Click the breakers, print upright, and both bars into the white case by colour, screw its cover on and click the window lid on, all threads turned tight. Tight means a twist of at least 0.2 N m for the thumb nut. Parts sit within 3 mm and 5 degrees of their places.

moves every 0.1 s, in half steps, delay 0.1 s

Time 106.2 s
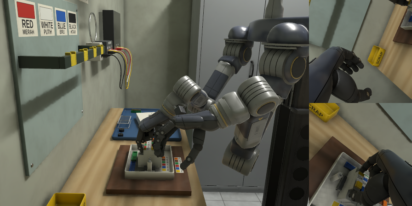C515 R499595451499600505400499502025t516519624i515572625m507545563r490543556l478542551e553574516 L513570390458586473584526452046t515484624i521423625m504422625r488422622l473420609e569590433

R502512506
R503516503498500501500
R503522503
R502530504
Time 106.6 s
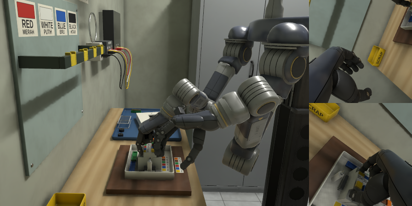C515 R499597451499600500400499501025t516519624i515572625m507545563r490543556l478542551e554576518 L513570390458586473584526452046t515484624i521423625m504422625r488422622l473420609e570590433

R502536504
R502540504
R502542504
R502540506
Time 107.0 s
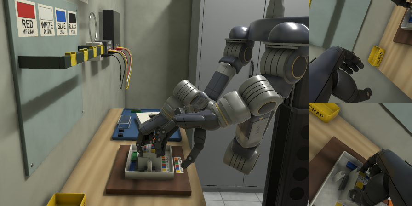C515 R499598451499600499400499502025t515518624i515572625m507545563r490543556l478542551e555576519 L513570390457586473584526452046t515484624i521423625m504422625r488422622l473420609e570590433

R502528506
R504512505
R503500503
R503488503
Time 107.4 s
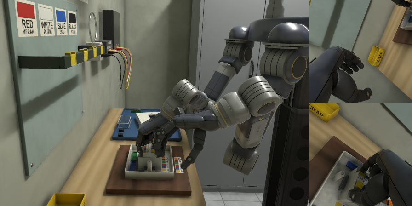C515 R499598451500600500400500502025t515518624i515571625m507545563r490543556l478542551e554576518 L513571390458586473584526452046t515484624i521423625m504422625r488422622l473420609e570590433

R504488505
R503490503
hold
hold
